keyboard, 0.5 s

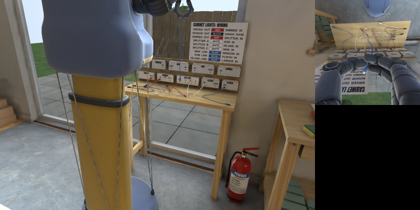R 182 -35 1594, 6 99 11, -87 0 50, 0, tips 0 -11 159, 15 -1 157, -15 12 161. Camera 1377, 1 37 93, 100 -1 0

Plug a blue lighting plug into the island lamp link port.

> a9 r13 w4
